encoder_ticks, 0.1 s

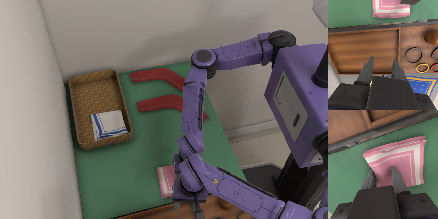R joints 84 5 87 79 -66 -102 19, 487 70 793, 4 0 -100, 100 -5 4, 39. L joints 117 50 67 99 -47 -100 -25, 534 237 929, 9 0 -100, -98 19 -9, 44. Torso joints 650. Base. Camera 688 678 1976, -12 -61 -78, -98 19 1
3003,2105,3035,2941,1303,887,2262,39,3381,2622,2815,3176,1519,916,1762,44,650,0,0,2048

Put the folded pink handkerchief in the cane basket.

3002,2099,3030,2924,1283,897,2248,29,3380,2620,2815,3173,1520,916,1761,44,650,0,0,2048
